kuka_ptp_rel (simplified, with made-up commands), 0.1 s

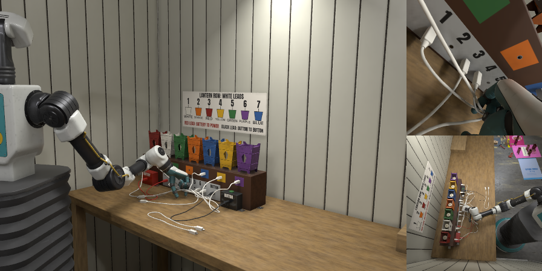R joints 28 14 68 -23 -75 34, 529 -450 22, -21 -23 -95, 74 -67 0, 18, tips 15 24 125, 15 70 125, 6 43 74, -10 41 65, -22 39 60. Torso joints 415. Base. Camera -1029 -895 530, 97 21 -14, 21 -98 0

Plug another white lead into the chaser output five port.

GRIP(18.3)
SET_ring({ring_x 0.0, ring_y -1.1, ring_z 0.5})
